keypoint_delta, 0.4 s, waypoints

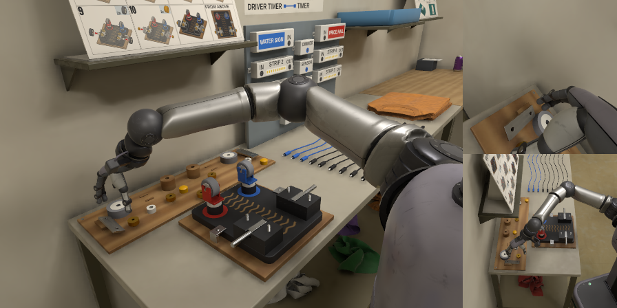R -268 352 568, -7 99 -11, -86 0 51, 71, tips 12 -2 105, 20 81 106, 5 81 105, -8 34 56. Base. Camera 426, -2 40 92, 100 5 0

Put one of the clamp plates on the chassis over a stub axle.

R486505508492498480495499518t500494499i500505499m500506500r500500500 B500500500
